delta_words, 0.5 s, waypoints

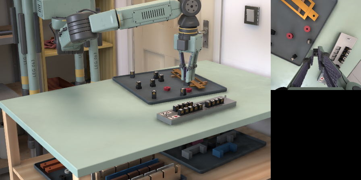R 171 441 1512, -1 100 1, 81 1 -59, 12. Base. Camera 534, -1 31 95, 100 2 0

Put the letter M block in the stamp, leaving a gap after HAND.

R right 28 down 8 near 91 cw 18 close 4 B500500500
